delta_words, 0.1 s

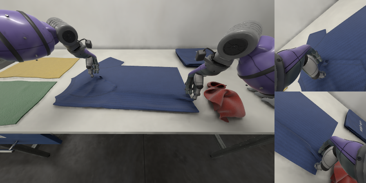R 238 295 272, -2 92 -38, 5 39 92, 38, tips 15 21 125, 21 73 126, 4 73 125, -13 74 122. L -242 296 434, -1 98 -20, -5 -20 -98, 37, tips 14 -21 125, 21 -73 125, 4 -73 126, -12 -74 122. Base. Head 0 46. Camera 1159, 0 72 70, 100 0 0

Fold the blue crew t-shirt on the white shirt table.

R right 1 up 14 away 5 tipaway 4 open 4t500497500i500501500m500502500r500502500 L up 15 away 2 tipaway 2 tipright 1 open 4t501502500i500498500m500498500r500498500 B500500500 E499500
